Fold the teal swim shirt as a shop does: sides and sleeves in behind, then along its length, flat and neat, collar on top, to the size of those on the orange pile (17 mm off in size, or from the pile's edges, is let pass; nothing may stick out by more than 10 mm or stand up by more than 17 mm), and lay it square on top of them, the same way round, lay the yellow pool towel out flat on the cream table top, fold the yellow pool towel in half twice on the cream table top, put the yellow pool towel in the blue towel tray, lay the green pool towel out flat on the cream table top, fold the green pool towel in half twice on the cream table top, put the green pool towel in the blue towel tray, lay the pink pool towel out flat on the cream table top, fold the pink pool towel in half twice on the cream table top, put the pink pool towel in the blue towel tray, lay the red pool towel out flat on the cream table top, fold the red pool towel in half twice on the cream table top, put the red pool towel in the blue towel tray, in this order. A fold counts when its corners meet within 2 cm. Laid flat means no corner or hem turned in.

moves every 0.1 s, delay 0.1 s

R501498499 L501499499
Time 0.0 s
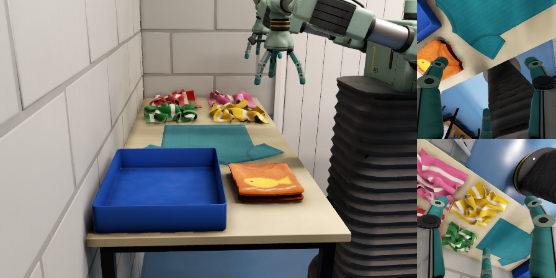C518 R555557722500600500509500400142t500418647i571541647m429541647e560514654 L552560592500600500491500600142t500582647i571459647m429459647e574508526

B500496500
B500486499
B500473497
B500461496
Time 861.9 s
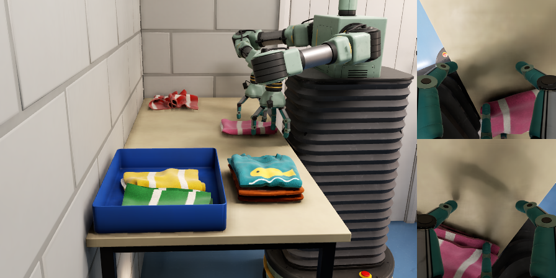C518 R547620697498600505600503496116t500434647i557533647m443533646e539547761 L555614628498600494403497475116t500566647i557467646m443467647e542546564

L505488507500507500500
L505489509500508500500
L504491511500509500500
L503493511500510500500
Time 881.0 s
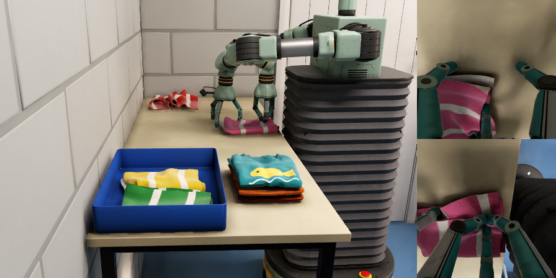C518 R555616679500600501588501453002t500491648i507503648m492506648e531555743 L512619679495600499440498580116t500566647i557467646m443467647e532540614

hold
hold
hold
R501496499
R501494499
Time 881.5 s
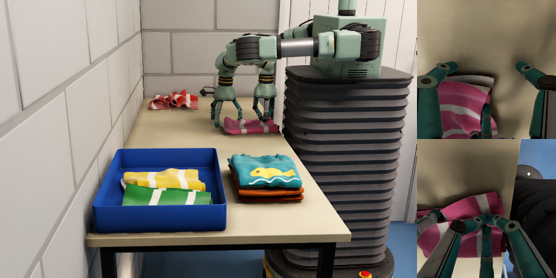C518 R555616679500600501588501453002t500491648i507503648m492506648e532555744 L512619679495600499440498580116t500566647i557467646m443467647e532540614

R501492500
R501492501
R501492502
R501493503
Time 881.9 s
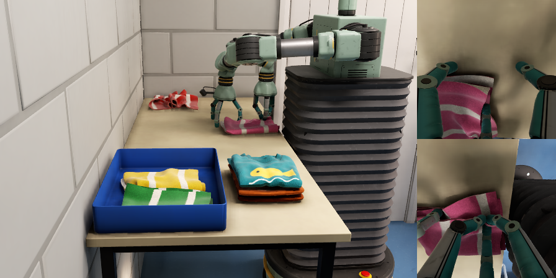C518 R555614680500600502588501453002t500491648i507503648m492506648e531554744 L512619679495600499440498580116t500566647i557467646m443467647e532540614

hold
hold
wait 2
R500499500 L501498499
R500499501 L501496499
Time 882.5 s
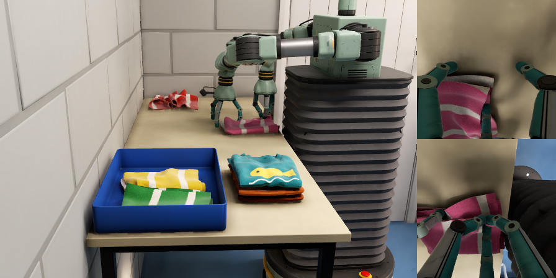C518 R555613681500600502588501453002t500491648i507503648m492506648e532553745 L512619679495600499440498580116t500566647i557467646m443467647e532540614

L502492499
R500498502 L502490500
R500498502 L501487500
R499498503 L501486499
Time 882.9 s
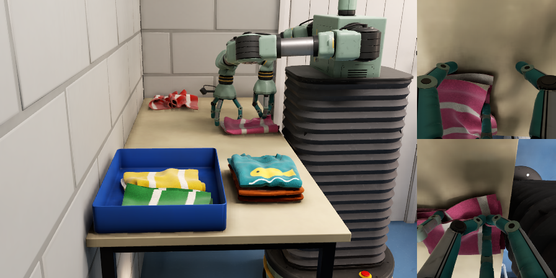C518 R554613681500600502588501453002t500491648i507503648m492506648e532553746 L513617679495600499440497580116t500566647i557467646m443467647e532539614

R499499503 L501485499
R499499503 L501485498
R499499503 L501484497
R499499503 L501484495500499500500
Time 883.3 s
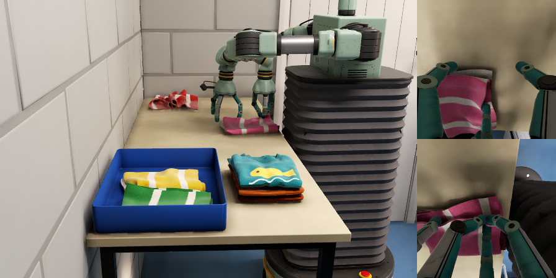C518 R554613682500600502588501453002t500491648i507503648m492506648e532552747 L512613679495600499440497580116t500566647i557467646m443467647e532536614

R499500504 L501484493500497500500
R499500504 L501484491500496499500
R499500504 L501484489500495499500
R499499504 L501485488500494499500
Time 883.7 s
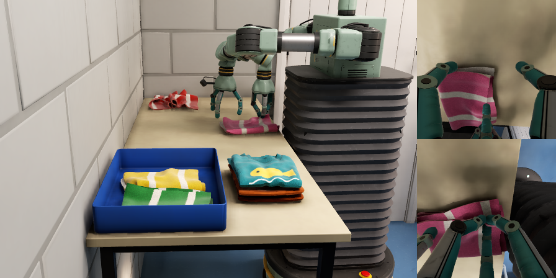C518 R553613684500600501588501453002t500491648i507503648m492506648e533552749 L512608677495600499438498578116t500566647i557467646m443467647e532532612

R499499503 L501487486500493499500
R499499503 L500487485501493499500
R499500503 L501488484501493499500
R499500503 L500489484501492498500
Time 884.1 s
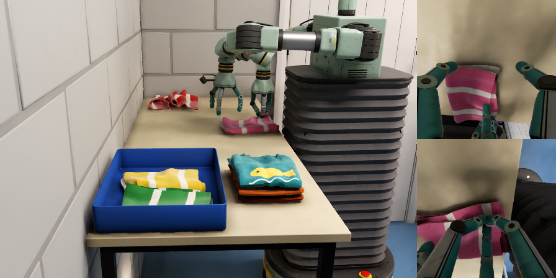C518 R552613685500600501588501453002t500491648i507503648m492506648e534552751 L512605673496600499432498573116t500566647i557467646m443467647e532530608

R499500503 L501491485500492498500
L501492485500493498500
R500499502 L501493487500494499500
R500499501 L501495489500495499500
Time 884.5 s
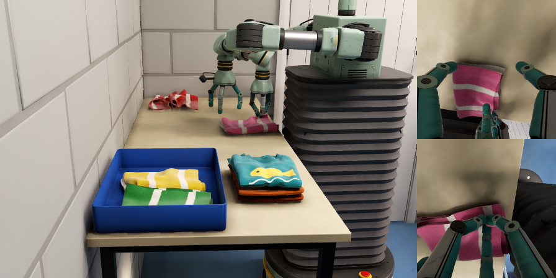C518 R552614686500600502588501453002t500491648i507503648m492506648e535552752 L512602668498600499426499567116t500566647i557467646m443467647e532528603

L501496492
hold
hold
hold
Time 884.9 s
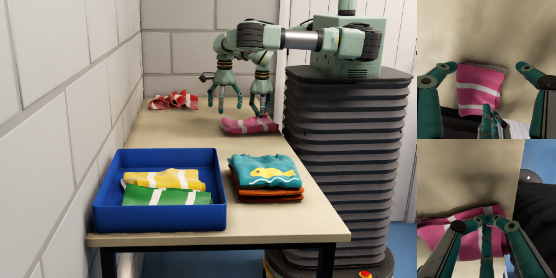C518 R552614687500600502588501453002t500491648i507503648m492506648e535552753 L512601666499600499424500565116t500566647i557467646m443467647e532527600

R500500501
R500500503
R499501504
R500502504
hold
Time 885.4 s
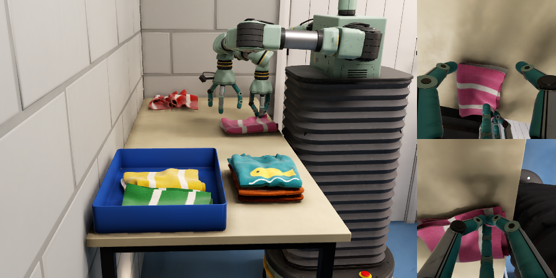C518 R551614688500600501588501453002t500491648i507503648m492506648e536552754 L512601666499600499424500565116t500566647i557467646m443467647e532527600

hold
hold
R501499500
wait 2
Rt500511494i487493491m514491491
R501499500t500499497i499501496m502498496
Rt500484499i514509499m488506499
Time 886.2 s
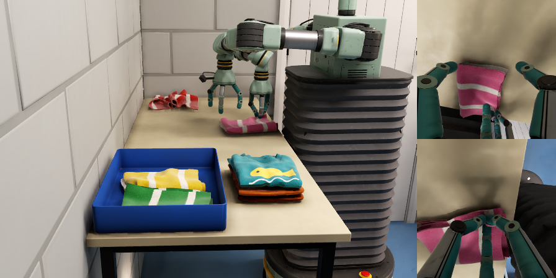C518 R551615688500600502588501453002t500491648i507503647m492506648e536552755 L512601666499600499424500565116t500566647i557467646m443467647e532527600

Rt500480499i519512500m483509499
Rt500480500i520513501m482509500
Rt500490500i511507501m489506500
Rt500497500i504503500m496502500
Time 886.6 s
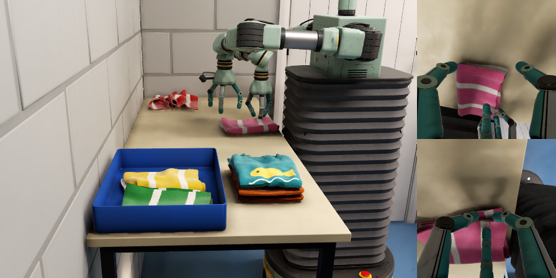C518 R551615689500600502588501453036t500473647i522512647m478513646e536552755 L512601666499600499424500565116t500566647i557467646m443467647e532527600

Rt500501500
hold
R501498500
hold
R501498501
R501499501
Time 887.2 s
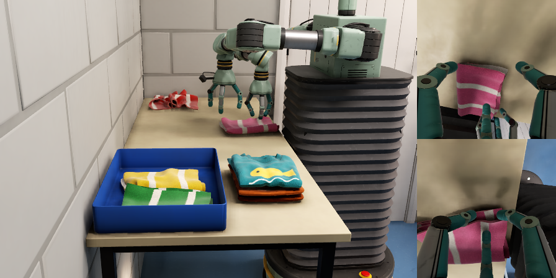C518 R551615689500600502588501453044t500470647i526515647m474515646e536552755 L512601666499600499424500565116t500566647i557467646m443467647e532527600

hold
hold
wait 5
R501496501
R500493502
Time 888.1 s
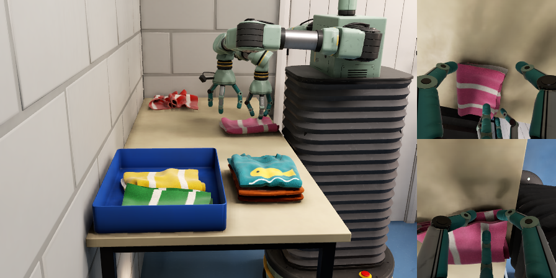C518 R551615689500600502588501453044t500470647i526515647m474515646e537552756 L512601666499600499424500565116t500566647i557467646m443467647e532527600

R500489503
R500486503
R500484501
R500483499
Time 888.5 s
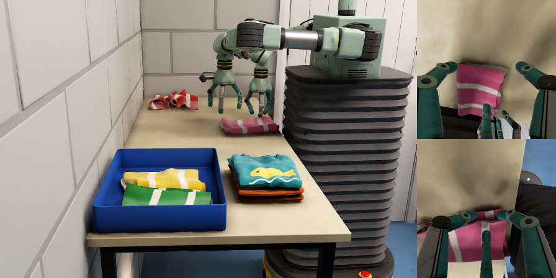C518 R551612690500600501588501453044t500470647i526515647m474515646e537550757 L512601666499600499424500565116t500566647i557467646m443467647e532527600

R500483495500501500500
R501483492
R501485489499502500500
R501486487499502500500
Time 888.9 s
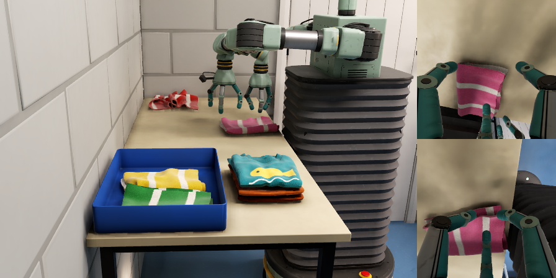C518 R550607689500600501588501452044t500470647i526515647m474515646e536547756 L512601666499600499424500565116t500566647i557467646m443467647e532527600

R501488486499502500500
R501490487500502500500
R502493491
R502496494500501500500
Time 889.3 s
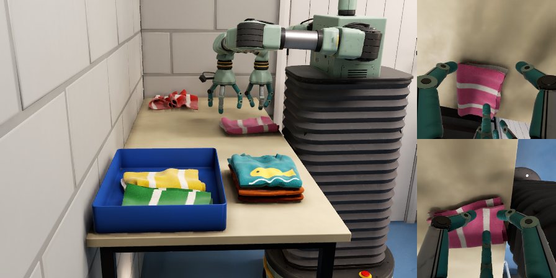C518 R550604686500600500587500451044t500470647i526515647m474515646e534546753 L512601666499600499424500565116t500566647i557467646m443467647e532527600

hold
hold
hold
hold
B493499500
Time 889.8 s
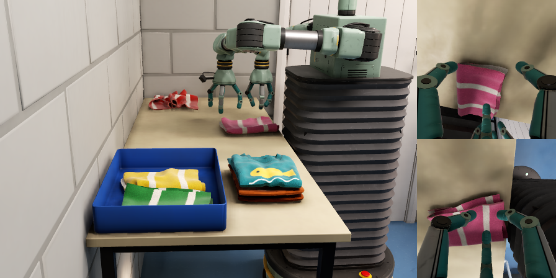C518 R551603684500600500587500450044t500470647i526515647m474515646e533545751 L512601666499600499424500565116t500566647i557467646m443467647e532527600

B482497500
B470494500
R506497501 B458491501
B448490501
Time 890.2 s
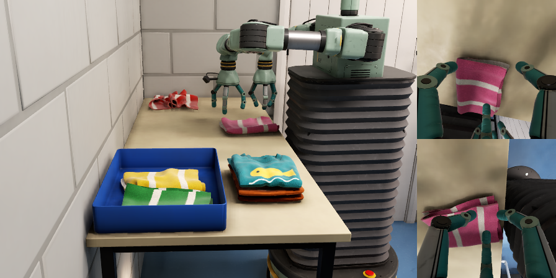C518 R556603686501600501586500450044t500470647i526515647m474515646e539545753 L518602667500600499424500565116t500566647i557467646m443467647e538527602

B442489500
B438488500
B437487501
L499500499 B438488501
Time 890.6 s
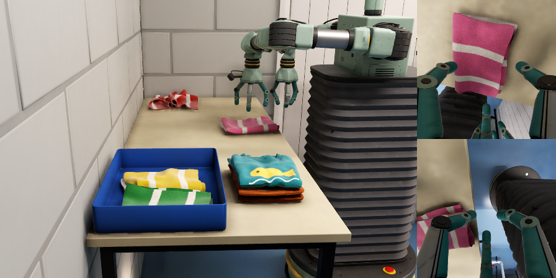C518 R581603693500600500587500450044t500470647i526515647m474515646e563545759 L543601674499600499424500565116t500566647i557467646m443467647e562527608

B443489501
B449490500
B459492500
B470494500
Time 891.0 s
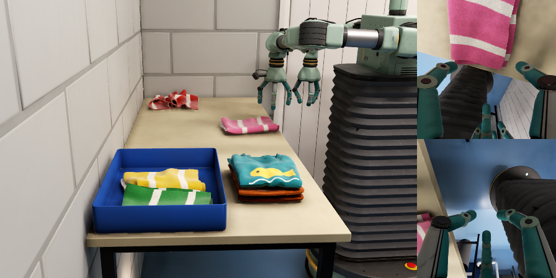C518 R605603699500600500587500450044t500470647i526515647m474515646e587545766 L567601681499600499424500565116t500566647i557467646m443467647e586527615

B482497500
hold
hold
hold
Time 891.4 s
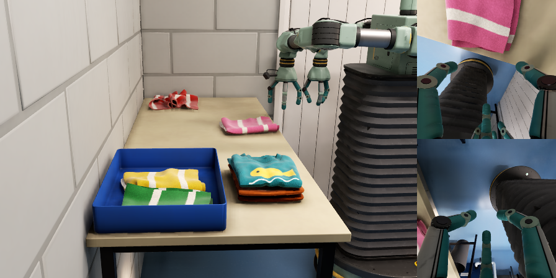C518 R614603702500600500587500450044t500470647i526515647m474515646e596546768 L575601683499600499424500565116t500566647i557467646m443467647e595528617

hold
hold
hold
hold
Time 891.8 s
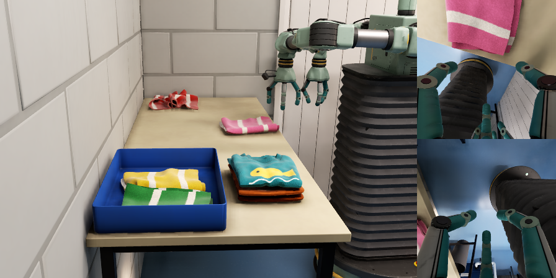C518 R613603701500600500587500450044t500470647i526515647m474515646e595545768 L574601683499600499424500564116t500566647i557467646m443467647e595527617

hold
R498497502 L496498497500498502500t500497500i497501500m501501500
R496494506 L492495495500495504500t500489500i490505500m509505500
R494491510 L488493493500492506500t500488500i489506500m510505500
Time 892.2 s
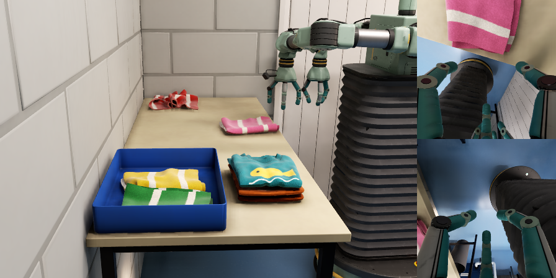C518 R613603702500600500587500450044t500470647i526515647m474515646e595545768 L574601683499600499423500564116t500566647i557468646m443467647e595527617

R492489513 L484492491500489508500i495503500m510505500
R489487514 L481492490500487509500t500496500i496502500m504502500
R486485516 L478492489500485511500t500505500i495503500m503502500
R484484517 L477493488500484512500t500492500i479512498m518511498
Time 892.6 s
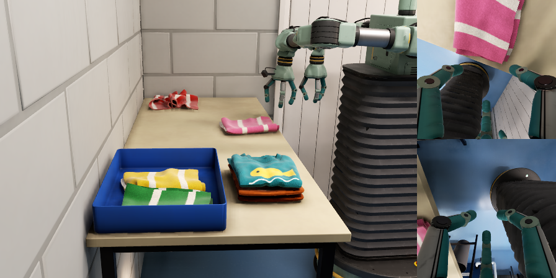C518 R610600706500600500587500450044t500470647i526515647m474515646e598543774 L569599681491600499417494556093t500554647i548472646m453472647e595526616

R483483518 L476494488500483513500t500499500i500501500m501501500
R482481518 L477495488501482514500t500491499i494504499m508505499
R480481518 L477496489501482514500t500502500i510494501m492495501
R478480517 L479497490502481515500m494497500
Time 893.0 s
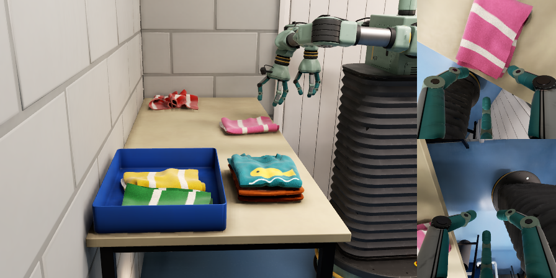C518 R605595711500600500587500450044t500470647i526515647m474515646e602538781 L561598677479598496410482540080t500551647i540477646m460477647e595524614

R478480517 L481498491502481515500
R477480516 L483500491503481515500
R477480515 L485503491503482515500
R476481513 L487505492504483515500
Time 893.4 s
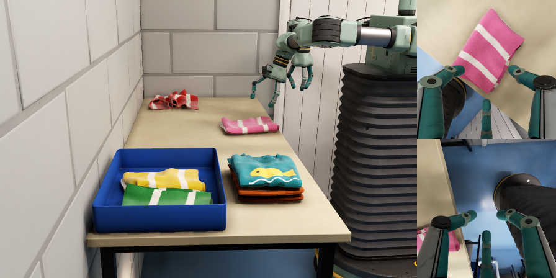C518 R598590717500600500587500450044t500470647i526515647m474515646e606533786 L554597674465593492408467520089t500553647i545474647m455474647e595525614

R476481512 L488507493505484515500
R477482510 L490509494506485515500
R478483509 L491510495506486514500e499512503
R480484507 L493510495506487513500e499506506
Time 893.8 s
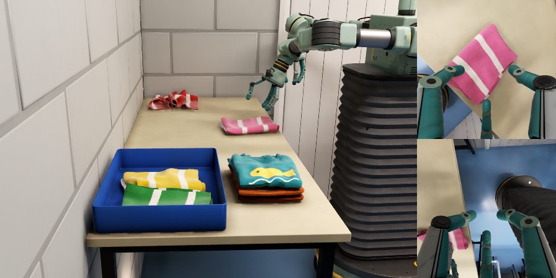C518 R590584721500600500587500450044t500470647i526515647m474515646e608529789 L549599672452587489413452502090t500553647i545473647m454474647e595528613

R481486506 L495510497505489512500e499502509
R484488505 L497509497504491511500e499501510
R487490504 L498507498504493509500e499501509
R492493502 Le500500504
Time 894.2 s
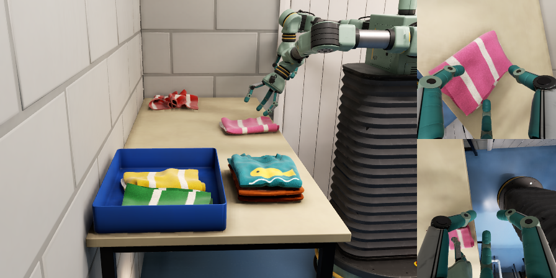C518 R583580724500600500587500450044t500470647i526515647m474515646e608525789 L546603671442580487421441487090t500553647i546473647m454474647e595529615

hold
L501500499501499501500
hold
hold
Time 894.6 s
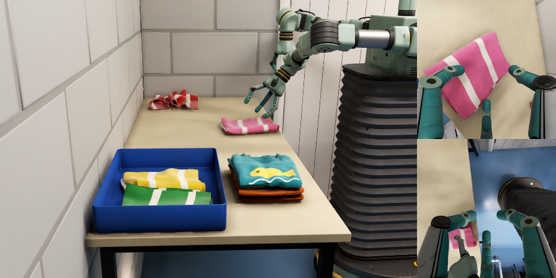C518 R581578725500600500587500450044t500470647i526515647m474515646e608525789 L546604671439578486424437483090t500553647i546473647m454474647e595528616

hold
L502503499
L503508498
L504514498
L504517498e499510507
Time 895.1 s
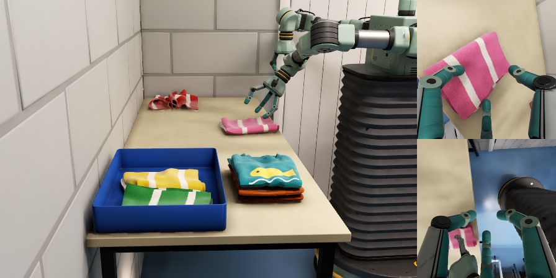C518 R581578725500600500587500450044t500470647i526515647m474515646e608525789 L546605671439578486424437482090t500553647i546473647m454474647e595529616

L504518498499500500500e499508509
L504515499e499506507
Re499500499 L503510499e500504506
hold
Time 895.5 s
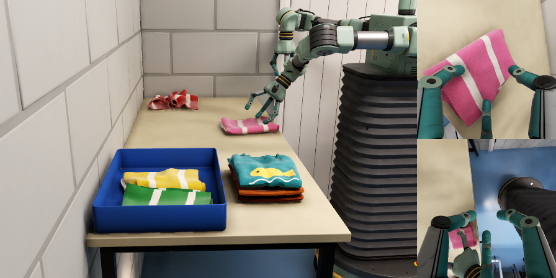C518 R581578725500600500587500450044t500470647i526515647m474515646e608524789 L547611670439578486424437483090t500553647i546473647m454474647e594531618

hold
hold
hold
hold
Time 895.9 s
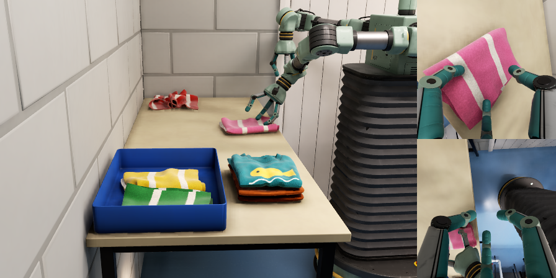C518 R581578725500600500587500450044t500470647i526515647m474515646e608524789 L547612670439578486424437483090t500553647i546473647m454474647e594531619

L502501499
L502505499
L502508499
L501509499
L501508499
